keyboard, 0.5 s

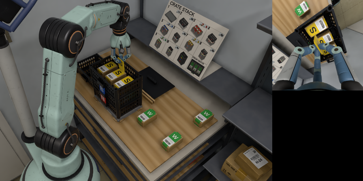R -73 748 938, 0 100 1, -93 0 37, 1, tips 0 -7 146, 10 5 147, -6 3 146. Base. Camera 1091, 0 71 70, 100 0 0

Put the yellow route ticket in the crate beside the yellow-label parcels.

> a91 f5 s25 x1
